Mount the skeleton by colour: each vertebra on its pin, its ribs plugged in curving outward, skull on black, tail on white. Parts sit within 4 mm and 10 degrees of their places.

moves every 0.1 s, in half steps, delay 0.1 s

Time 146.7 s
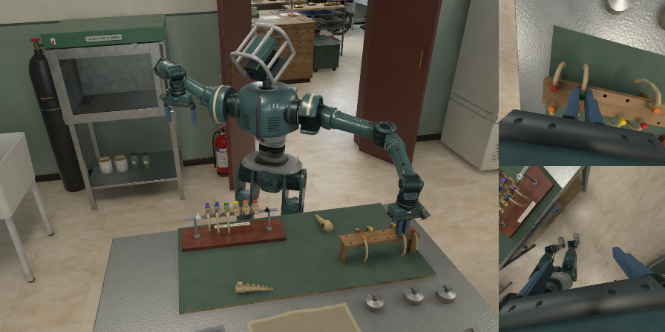C529 R420666653500600500407500536110e394625723 L630734543500600500401500484011e628669618

L479396504500508500500
L457392510500518500500
L425410519500534500500
L396440528502546501500
L378468532503558499500
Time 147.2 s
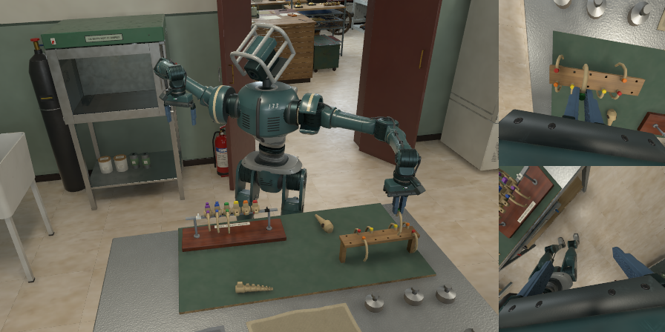C529 R420666653500600500407500536110e394625723 L621710545500600499400500496011e630665620

L371484533502566501500
L368492533503570502500
Re500500500 L368492533503572502500e481496473
L370492534503576502500e474494465
L371490533501578503500
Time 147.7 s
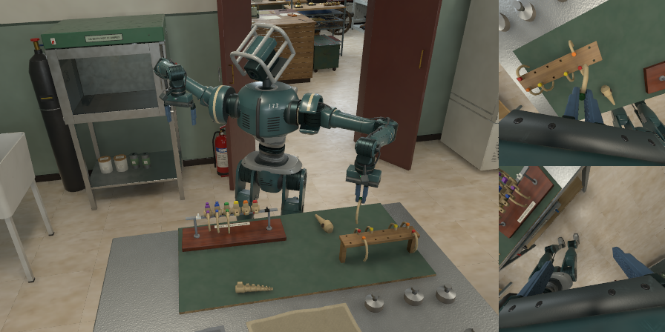C529 R420666654500600500407500536110e394625723 L589704554500600501414500552011e628664616

L370492534501580503500
L371490533501580503500
L371490533502582501500
L373490534502582501500e431496440
L372490535501582503500e422494442
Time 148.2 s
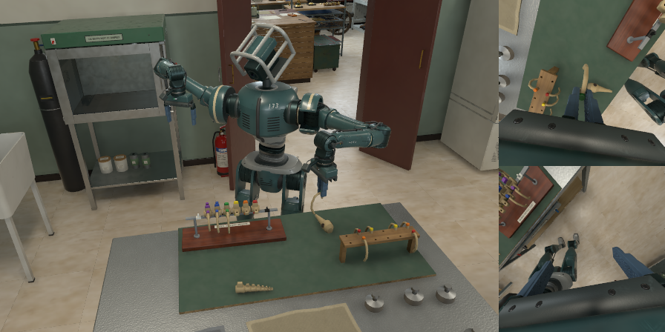C529 R420666653500600500407500536110e394625723 L555701563500600501470499595011e616665604

L373488534502580504500e414494444
L371488533502580504500e406494451
L371488533501580503500e401488455
L373490534501578503500e401476464
L374488532501576503500e392474471
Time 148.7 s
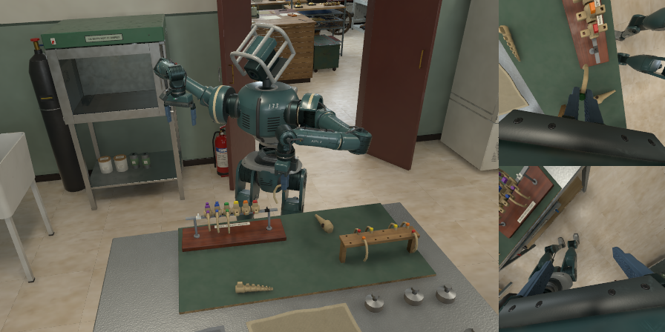C529 R420666653500600500407500536110e394625723 L522699572500600503542498591011e592663590

L374490532500572504500e386482479
L371492533500570504500e385490488
L374502532500568504500e380492496
L377516531501562503500
L392546528501552503500
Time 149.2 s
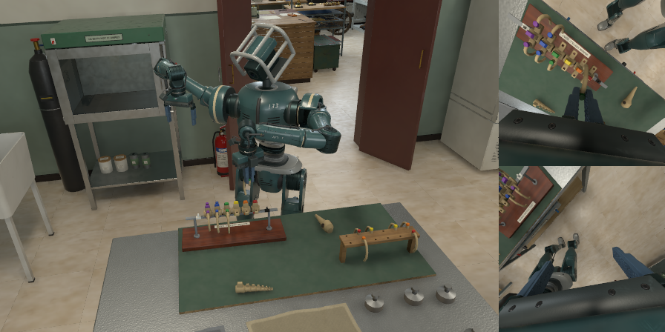C529 R420666653500600500407500536110e394625723 L489697581500600503589499546011e562658585

L411572523499540502500
L444582514499526502500
L468576507499514502500
L487562502
L495548501499502502500
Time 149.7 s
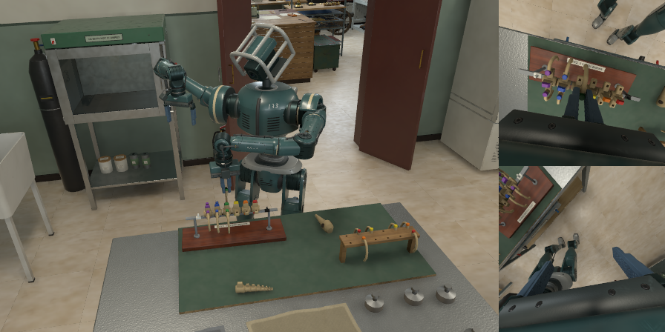C529 R420666653500600500407500536110e394625723 L469713586500600503599499515011e544666588

L497532501
L500520500
L500510500
L500506500
hold
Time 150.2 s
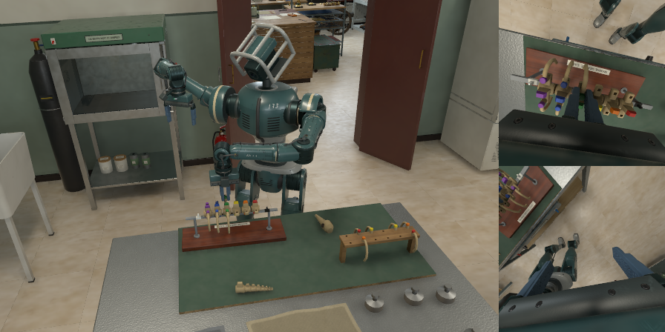C529 R420666653500600500407500536110e394625723 L468721587499600503599500514011e543670588

hold
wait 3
L502502501502500501500
L502506501504498500500
L502510501
L502510501e503498499
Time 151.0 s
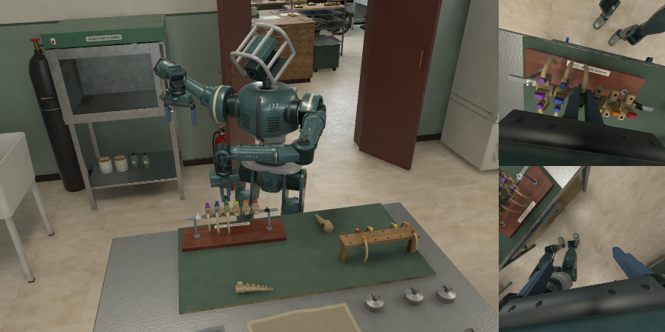C529 R420666654500600500407500536110e394625723 L468722587499600505599500515011e544671588

L500510500
L500508500
L499510502
L499512502
L499512502
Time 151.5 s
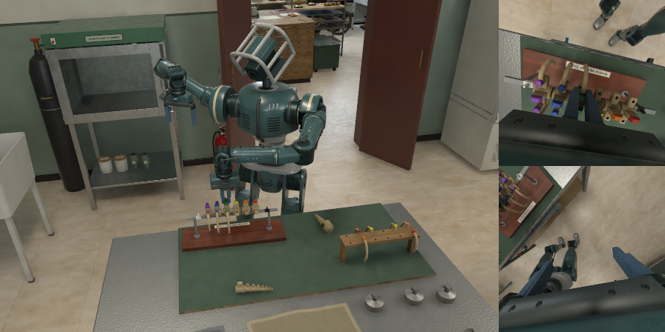C529 R420666653500600500407500536110e394625723 L468724587499600505599500515011e544671588

L499510502
L500510500
L500510500
L500508500
hold
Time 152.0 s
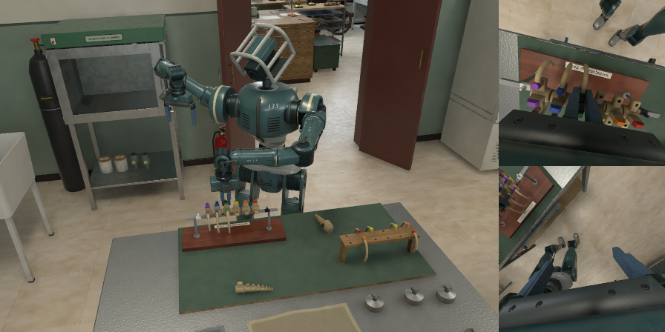C529 R420666654500600500407500536110e394625723 L468727587499600505599500515011e543673589

hold
L500504500502500501517
hold
hold
hold
hold
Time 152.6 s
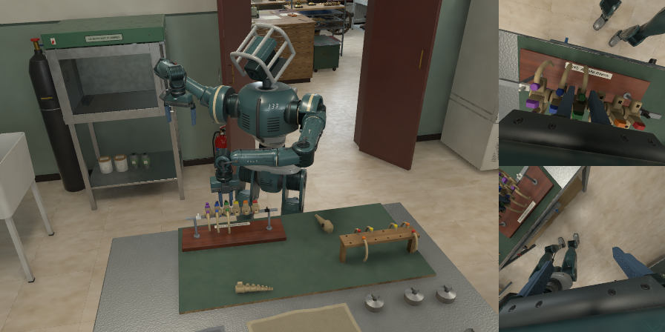C529 R420666653500600500407500536110e394625723 L468728587499600505599500515028e544673589

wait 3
L500486500
L503468499
L508438498
L522420494
L560434484498500499500
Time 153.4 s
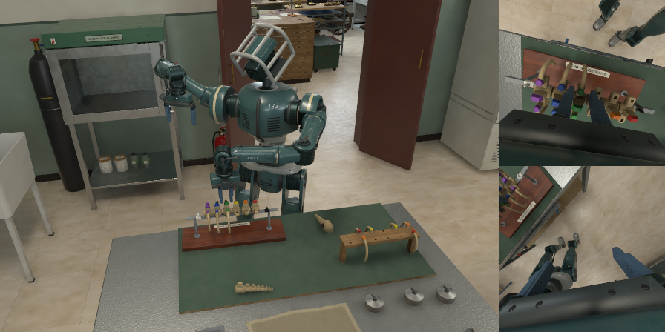C529 R420666653500600500407500536110e394625723 L468721587499600505599500515028e544670588

L600466474e595484483
L624496467e623494487
L630512466500500500500
L630520466
L630520466498500499500
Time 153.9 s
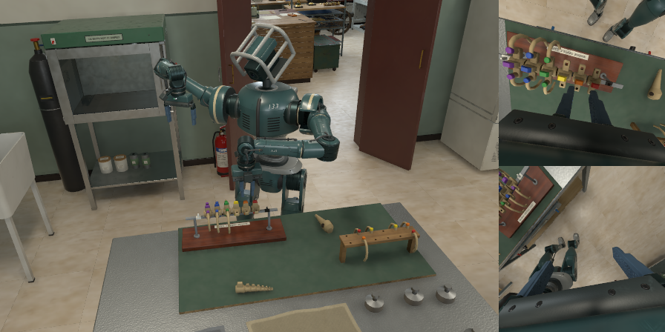C529 R420666653500600500407500536110e394625723 L493713580499600504599501515028e568666585

L630518466
L630518466
L628518465e603500542
L630520466499500497500e599496549
L630520466497500498500e591496554
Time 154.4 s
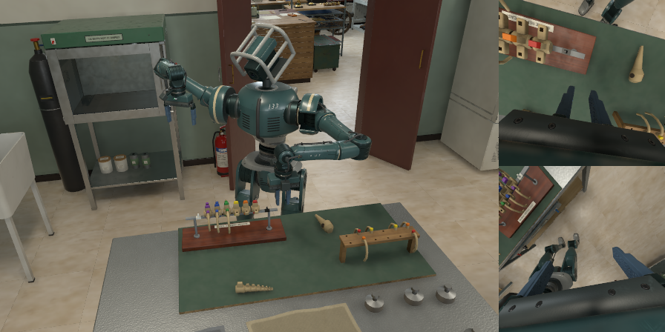C529 R420666653500600500407500536110e394625724 L527718571499600503599501515028e599669593

L630520466e581496555
L630518466
L629516463498498499500
L628516465
L628518465
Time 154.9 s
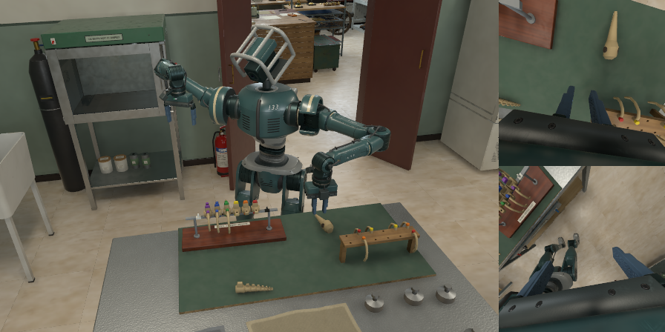C529 R420666653500600500407500536110e395625723 L560723561499600502599500515028e620668608

L627520466498500499500
L622518468e528490536
L604514472
L585512477498500499500
L563512483
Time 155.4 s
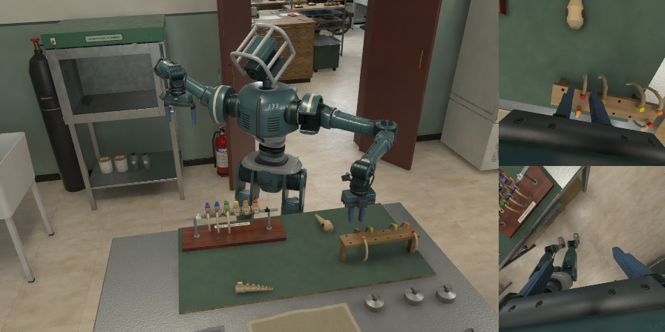C529 R420665653500600500407500536110e394625723 L592727553499600501599500516028e629667618

L548506488
L531504490
L520502493
L509502496
hold
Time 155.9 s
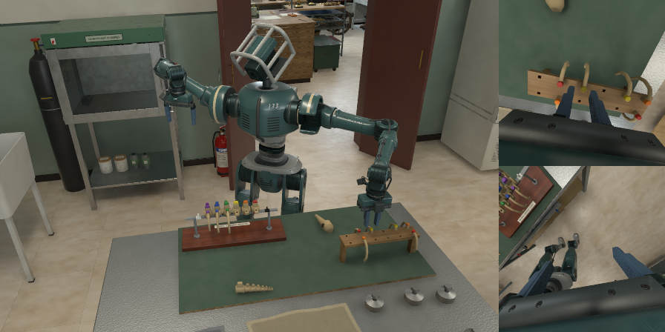C529 R420666654500600500407500536110e394625723 L604729550500600500599500516028e630667620

hold
L500500500
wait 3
L500506500
L502516501
L502528501
L502532501
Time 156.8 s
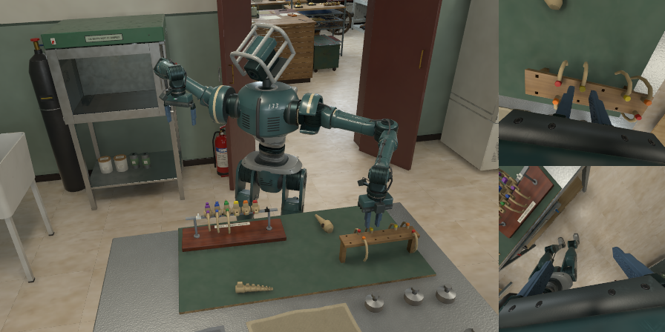C529 R420666654500600500407500536110e394625723 L604731549500600500599500516028e630667620

L500528500
L499522502
hold
L500504500
hold
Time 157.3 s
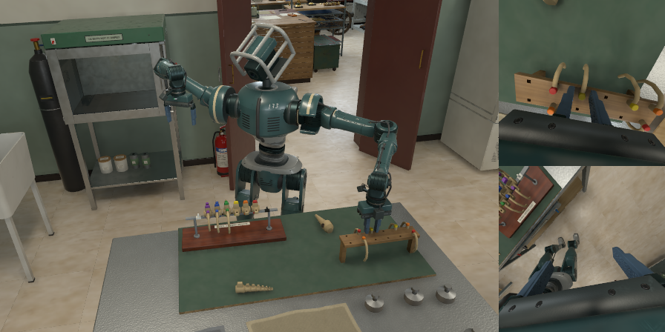C529 R420666653500600500407500536110e394625723 L604737550500600500599500516028e630668619

L500500500500500500472
hold
hold
hold
hold
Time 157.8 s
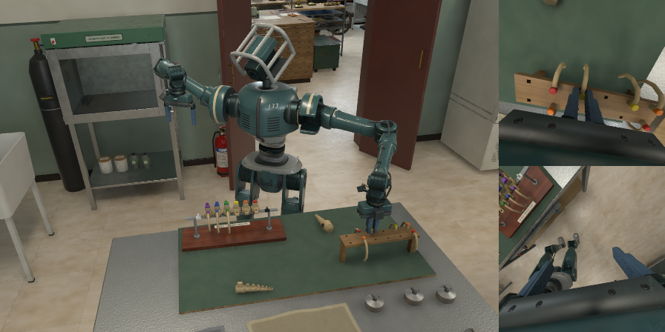C529 R420666653500600500407500536110e394625723 L604737550500600500599500516012e630668619

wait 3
L500486500
L500470500
L500442500500498500500
L496418500
L483396502500490500500
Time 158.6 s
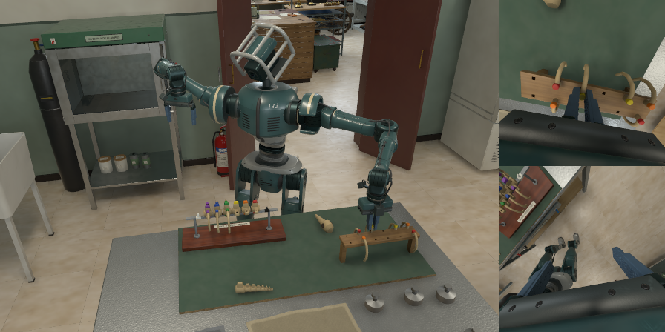C529 R420666653500600500407500536110e394625723 L604731550500600500599500516011e630667620

L462388506500480500500
L431400512500462500500
L405424517500446500500
Re500500500 L387458521500430500500e474490465
L376484524500418500500e468492459
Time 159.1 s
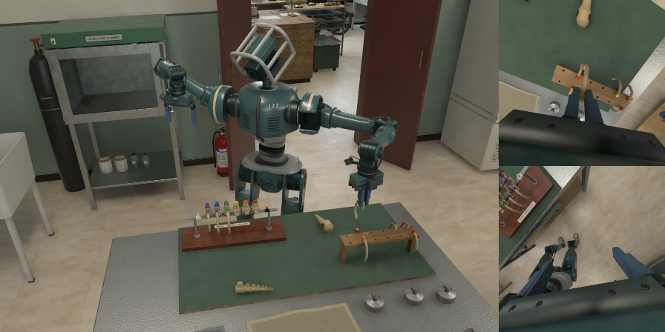C529 R420666654500600500407500536110e394625723 L592706552500600499591500541011e628664617

L373502525499410502500e463498456
L376512524499406502500e456504452
L379514523499404502500e450504451
L381512522499404502500e445502448
L384510522498404503500
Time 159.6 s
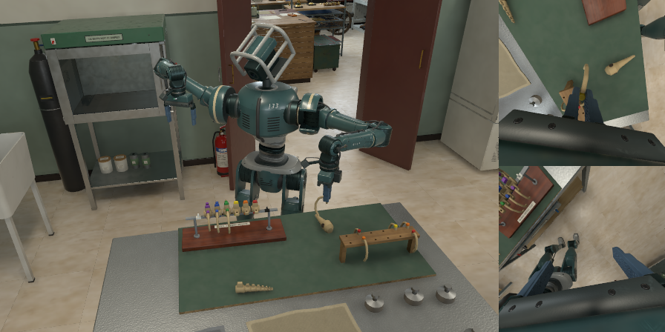C529 R420666653500600500407500536110e394625723 L560705558501600498535501593011e618664605

L386510523498404503500
L386512523500406504500
L384512522500406504500
L384510522498404503500e411502459
L381510522499404502500e406496463
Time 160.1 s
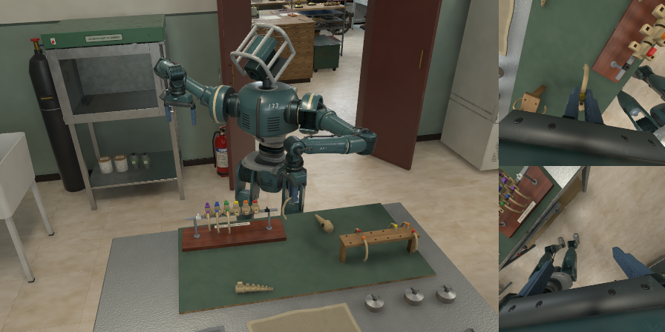C529 R420666653500600500407500536110e394625723 L529708564500600498454502589011e599665593

L379512523498406503500
L377512522498408503500
L377516522498414503500
L384522522500422504500
L404530519500438504500
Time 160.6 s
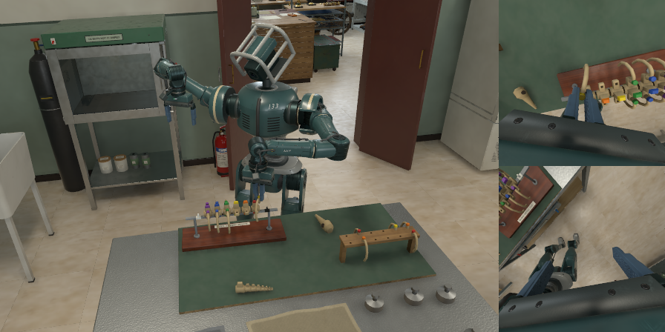C529 R420666653500600500407500536110e395625723 L498711571501600496404502526011e571666585

L428534514498456503500e434514504
L453534510499472502500e454508504
L469528506499482502500
L483522502499490502500
L493516501
